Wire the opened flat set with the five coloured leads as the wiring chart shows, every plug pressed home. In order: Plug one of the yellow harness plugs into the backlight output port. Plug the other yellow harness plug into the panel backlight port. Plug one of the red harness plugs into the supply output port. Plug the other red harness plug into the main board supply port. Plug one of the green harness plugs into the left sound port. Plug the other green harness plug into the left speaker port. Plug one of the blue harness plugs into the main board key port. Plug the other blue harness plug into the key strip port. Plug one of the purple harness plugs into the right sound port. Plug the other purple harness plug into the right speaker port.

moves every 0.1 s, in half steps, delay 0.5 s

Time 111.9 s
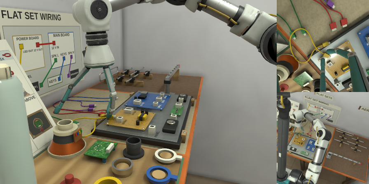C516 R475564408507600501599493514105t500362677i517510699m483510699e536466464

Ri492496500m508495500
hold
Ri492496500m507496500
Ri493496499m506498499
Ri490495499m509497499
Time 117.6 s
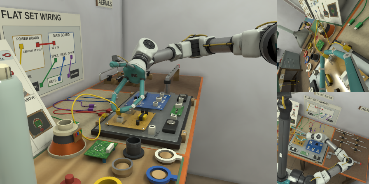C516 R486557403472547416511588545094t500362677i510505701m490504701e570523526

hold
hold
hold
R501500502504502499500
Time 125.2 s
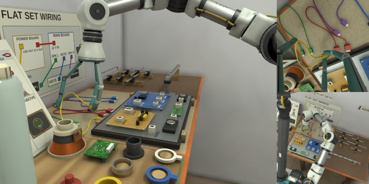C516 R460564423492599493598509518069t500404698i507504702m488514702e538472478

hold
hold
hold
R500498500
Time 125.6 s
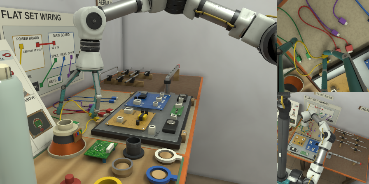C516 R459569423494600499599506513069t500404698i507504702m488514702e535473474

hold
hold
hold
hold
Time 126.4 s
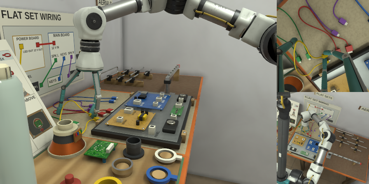C516 R459570423494600499599507513069t500404698i507504702m488514702e535474474

R476504504
hold
R496500499501500502500
hold
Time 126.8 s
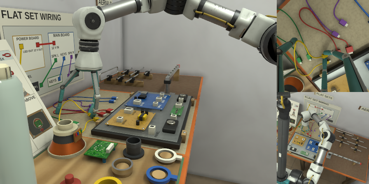C516 R458569424494600499599507513069t500404698i507504702m488514702e535474473

R500498498
hold
Rt500495499i508505500m500500501
Rt500485494i507504499m500499500
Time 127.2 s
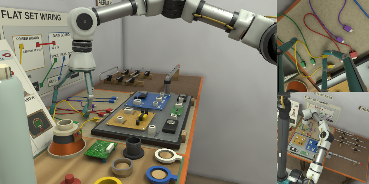C516 R453570425494600499599506513069t500404698i507504702m488514702e533478471

Rt500483493i506504499
Rt500485493i506503500
Rt500490496i503502500m497499499
Rt500492496i501501499m496498498
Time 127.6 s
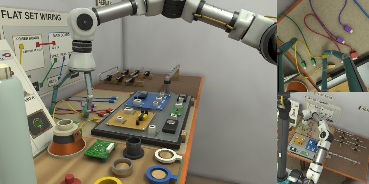C516 R453570425493600499599507513069t500404698i507504702m488514702e533477471

Rt500494497m496498498
Ri500500499m497498499
hold
hold
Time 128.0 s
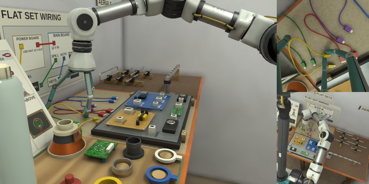C516 R453570425493600499599507513088t500385691i516509701m488513702e533477471

R511486507500494498500
R519474513501484496500
R528468520504466493500
R532468519505448489500
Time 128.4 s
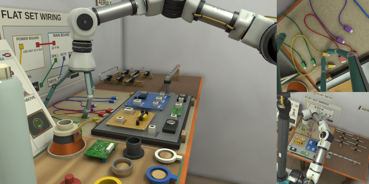C516 R453570425493600499599507513096t500376686i517510700m484511700e533477471

R532476519505434487500
R533480517505428487500
R531484516504426485500
R531486514502426484500
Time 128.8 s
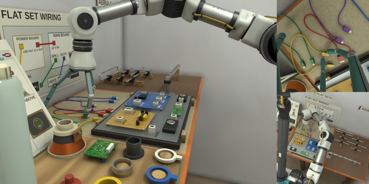C516 R454569426494600499599506515096t500375686i517510700m483510700e534477472

R529488514502426484500
R530490512500426484500
R530492506498426483500
R526492496496426483500
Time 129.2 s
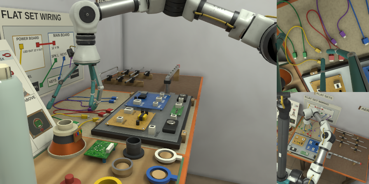C516 R459565429500600501589500545096t500375686i517510700m483510700e535476475

R512496485494426482500e482524473
R500498475494426484500
R488500468492428483500
R482504466492428483500
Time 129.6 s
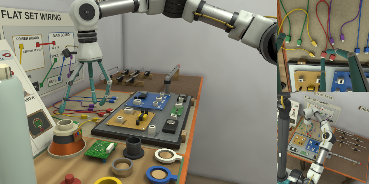C516 R464563432507600503564493576096t500375686i517510700m483510700e535477476

R478506465490428481500
R476508465489428481500
R474514464487428480500
R474518466486430482500
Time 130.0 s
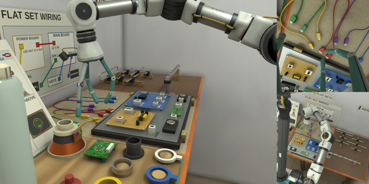C516 R467563431515599505528491596096t500375686i517510700m483510700e533480474

R482514475491448487500
R492508483
hold
hold
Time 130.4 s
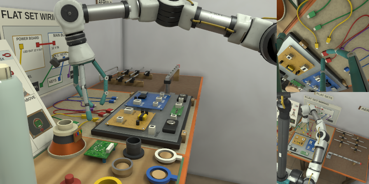C516 R464563426522597507489496599096t500375686i517510700m483510700e527487463

hold
hold
Rt500508505i493496500m507496500
Rt500514508
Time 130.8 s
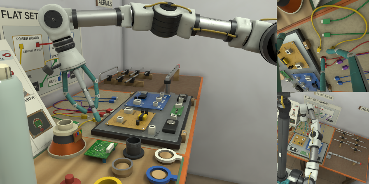C516 R461566422528596509459504591096t500375686i517510700m483510700e524494450

Rt500514508i492496500m508495500
Rt500515507
Rt500515506
Rt500515506
Rt500515505
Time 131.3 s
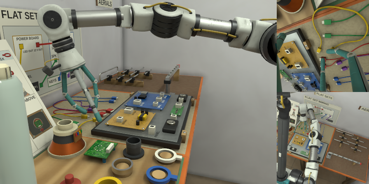C516 R460566422528596509457504590092t500378688i515509700m485509700e524495450

Rt500516505
Rt500516504
Rt500516504
Rt500516503
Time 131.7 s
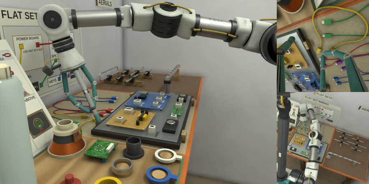C516 R460566422528596509458504590066t500399698i508505700m493504700e524495450

Rt500512502
Rt500509501
R502500499500500500500t500508500
Rt500507500
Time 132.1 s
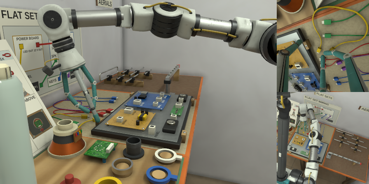C516 R460566422528596509458504590051t500421705i507505700m493504700e524495450

hold
Rt500496498
hold
hold
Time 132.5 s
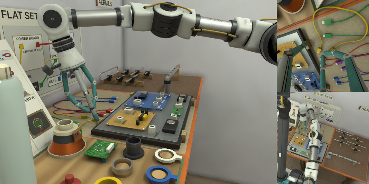C516 R460566422528596509458504590041t500436708i507505700m493504700e524495450

Rt500499499
Rt500499499
hold
hold
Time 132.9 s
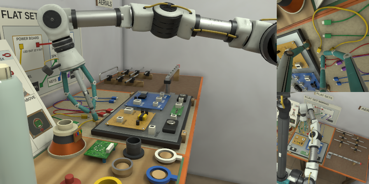C516 R460566422528596509458504590038t500441708i507505700m493504700e524495450

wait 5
R504498499
hold
hold
hold
R504488499
R504480499
R504480499
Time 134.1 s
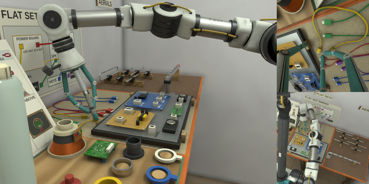C516 R460566422528596509458504590041t500436705i507505700m493504700e524495450

hold
hold
hold
Rt500496498i498498500m502499500
Rt500501499
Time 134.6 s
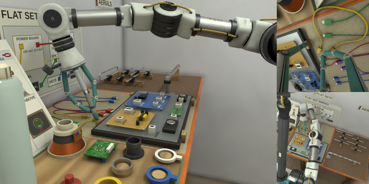C516 R461565422528596509458504590041t500436705i507505700m493504700e524494450

Rt500516501
Rt500516501
Rt500516500
Rt500510499
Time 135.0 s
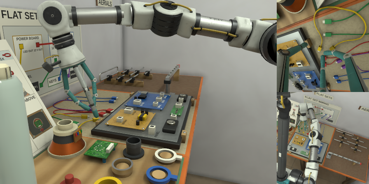C516 R461564422528596509458504590041t500436705i507505700m493504700e524493450

Rt500509499
Rt500507498
Rt500506498
Rt500505498
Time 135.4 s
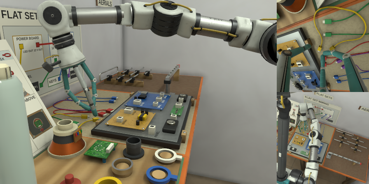C516 R461564422528596509458504590029t500450705i506503700m494503700e524493450

Rt500505498
Rt500505498
Rt500504498
hold
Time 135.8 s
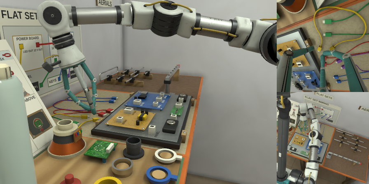C516 R461564422528596509458504590021t500463703i506503700m494503700e524493450

hold
R503512497497498497500
R505524497495496495500
R507534498496496493500
R511534499
R513530499
R512526501
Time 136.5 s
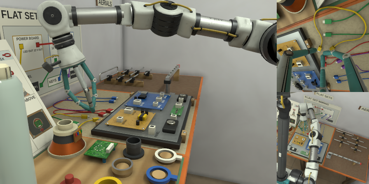C516 R461564422528596509458504590015t500471699i506503700m494503700e524493450

R510520501
R508514500
hold
R504502499
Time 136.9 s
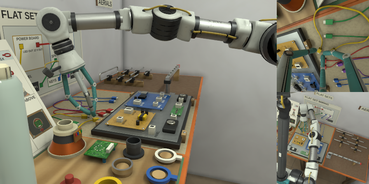C516 R461568422531595507456507590015t500471699i506503700m494503700e523497449

hold
hold
hold
R502498500
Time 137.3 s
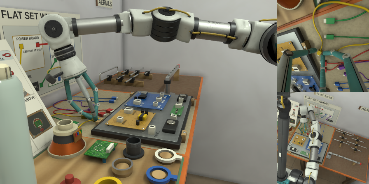C516 R463572422531595507456508589015t500471699i506503700m494503700e523498451

R501498504501500502500
R503498505509500506500
R503498503516500508500
R504498499516498508500
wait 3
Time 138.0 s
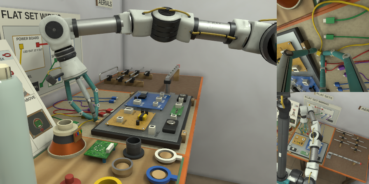C516 R463572422531595507456508589015t500471699i506503700m494503700e523498452

hold
Rt500507501
Rt500506501
Rt500507501
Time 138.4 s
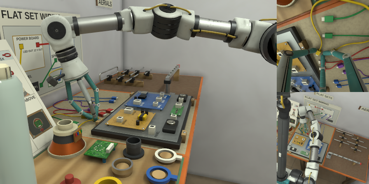C516 R462572423527595514455499589015t500471699i506503700m494503700e524495452

Rt500509499
Rt500510499
Rt500510498m500499499
Rt500511498i499499499m501497498
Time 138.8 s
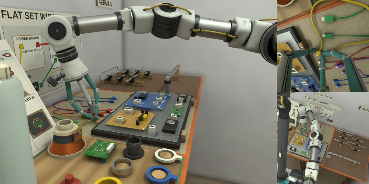C516 R462572424527595515455498589014t500473700i506503700m494503700e524495452

Ri499497498m501495498
Ri499494497m502492497
Ri499491497m503489497
Ri499489498m503487497
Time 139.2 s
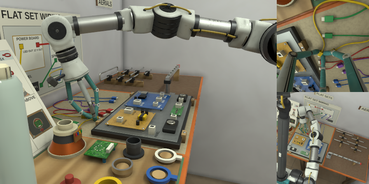C516 R462572423527595515455498589009t500482700i506504700m494505700e524495452

hold
hold
R503482497498500500500
R505464497496498501500
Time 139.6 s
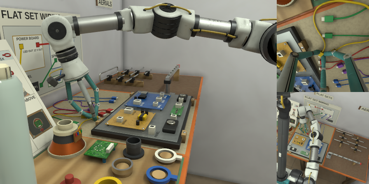C516 R462572424527595515455498589009t500484701i506506699m494506699e524495452

R506448500483492504500
R511444499467484508500e518466573
R517446498456478509500
R522452495451476512500
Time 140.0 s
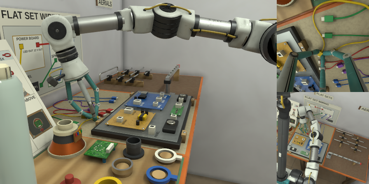C516 R462572424527595515455498589008t500482701i506503699m494503699e524495452

R527458490451476514500
R530466487450476518500
R533472486449474520500
R533476484451474522500
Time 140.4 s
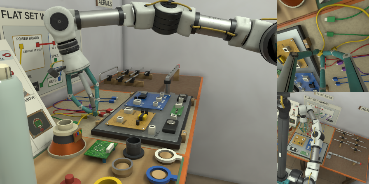C516 R463567423525596509452504588008t500481702i506502699m494502699e525491457

R533480484453476523500
R533484484454476525500
R536488482454476527500e550552594
R536490482455478530500
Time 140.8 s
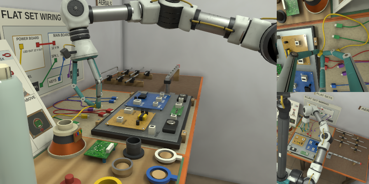C516 R466560421518597487440522577008t500481702i506502699m494502699e531488475

R536492480455478532500
R536494480457480532500
R538496481458480535500
R538496479458482537500
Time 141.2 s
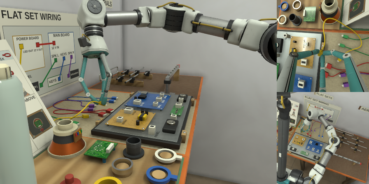C516 R470557417509593464427531561008t500481702i506502699m494502699e538492493

R541498478459484539500
R542502474461484539500
R542510474463486538500
R538516475466488535500e557590533
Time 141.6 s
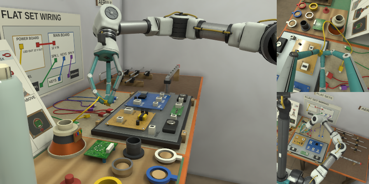C516 R475555413500582443415531543008t500481702i506502699m494502699e547501507

R527516482477494525500e542566523
hold
hold
R503500495498498501500
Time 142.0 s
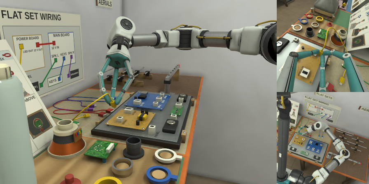C516 R480554409491567426406520529008t500481702i506502699m494502699e557515517

hold
hold
R500498498500500500500
hold
